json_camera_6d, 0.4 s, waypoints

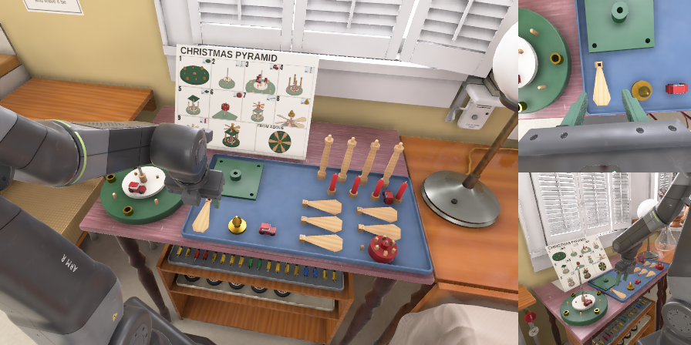R -129 65 717, 1 47 88, 99 14 -8, 54. Base. Camera 643, 1 -71 -70
{"arm": {"position": [-0.129, 0.065, 0.717], "rotation": [0.159, -0.871, 0.465, 0.987, 0.138, -0.080], "gripper": 0.054}, "base": [0.000, 0.000, 0.000]}

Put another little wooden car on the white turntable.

{"arm": {"position": [-0.018, 0.100, 0.699], "rotation": [0.169, -0.856, 0.488, 0.985, 0.133, -0.107], "gripper": 0.054}, "base": [0.000, 0.000, 0.000]}
